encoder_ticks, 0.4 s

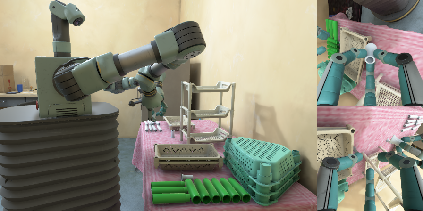R joints 115 32 -119 140 -144 55 -112, 415 -23 228, 40 47 -79, 58 53 61, 34, tips 0 -25 146, 22 13 146, -22 12 147. L joints 75 35 -65 90 -109 116 124, 467 108 209, -33 -46 -83, -35 87 -34, 15, tips 0 16 145, 14 -7 146, -14 -7 146. Torso joints 313. Base. Camera -30 -961 459, 43 88 -17, 90 -44 1
3361,2407,697,3641,415,2679,776,34,0,-25,146,22,13,146,-22,12,147,2902,2449,1304,3074,812,3372,3462,15,0,16,145,14,-7,146,-14,-7,146,313,0,0,2048

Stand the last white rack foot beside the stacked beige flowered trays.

3367,2465,601,3557,664,2679,710,34,0,-25,146,21,12,147,-22,12,147,2910,2540,1211,3105,692,3338,3395,0,0,8,142,5,-3,142,-4,-2,141,313,0,0,2048
